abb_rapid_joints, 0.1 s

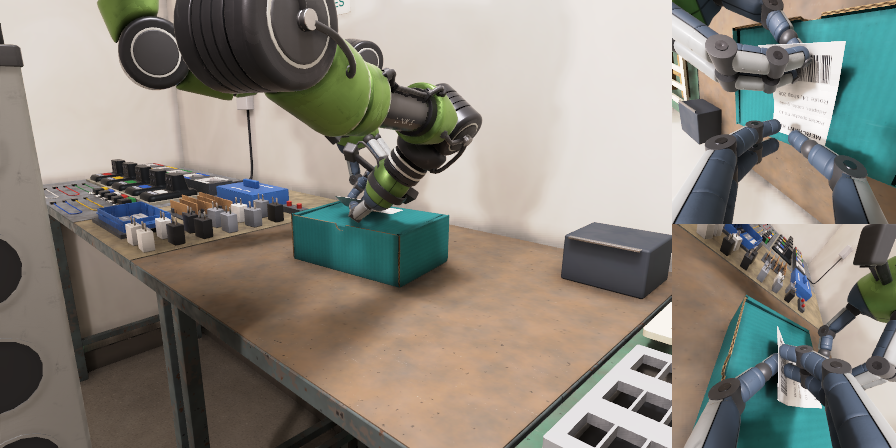R joints -9 -4 85 39 -92 -40, 430 21 119, 27 87 -42, 72 11 68, 0, tips 0 -9 146, 12 3 146, -12 5 145. L joints -18 8 87 -9 -99 -65, 505 39 127, 7 -49 -87, -12 86 -50, 8, tips 0 13 146, 12 -12 146, -12 -12 147. Torso joints 807. Base. Camera -135 -575 299, 63 73 -26, 75 -66 -3
T_ROB_R: MoveAbsJ [-9.4,-3.9,84.9,39.0,-92.0,-39.6], vmax, fine, tool0;
T_ROB_R: g_MoveTo 0.0;
T_ROB_R: Set_thumb [0.0,-8.6,146.3];
T_ROB_R: Set_index [11.5,2.6,145.5];
T_ROB_R: Set_middle [-11.5,5.2,144.8];
T_ROB_L: MoveAbsJ [-17.7,8.4,86.7,-9.3,-99.2,-65.3], vmax, fine, tool0;
T_ROB_L: g_MoveTo 8.1;
T_ROB_L: Set_thumb [0.0,13.2,145.6];
T_ROB_L: Set_index [11.5,-11.9,146.5];
T_ROB_L: Set_middle [-11.5,-12.1,146.7];
Set_torso [807.2];
Set_base [0.0,0.0,0.0];

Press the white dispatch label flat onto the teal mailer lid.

T_ROB_R: MoveAbsJ [-9.4,-4.0,85.0,39.0,-92.0,-39.5], vmax, fine, tool0;
T_ROB_R: Set_thumb [0.0,3.7,141.0];
T_ROB_R: Set_index [11.5,-8.0,140.5];
T_ROB_R: Set_middle [-11.5,-2.7,141.1];
T_ROB_L: MoveAbsJ [-21.2,10.7,82.6,-8.9,-97.9,-61.6], vmax, fine, tool0;
T_ROB_L: g_MoveTo 7.9;
T_ROB_L: Set_thumb [0.0,13.0,145.9];
T_ROB_L: Set_index [11.5,-11.7,147.1];
T_ROB_L: Set_middle [-11.5,-12.4,146.8];
Set_base [0.0,-0.1,0.0];
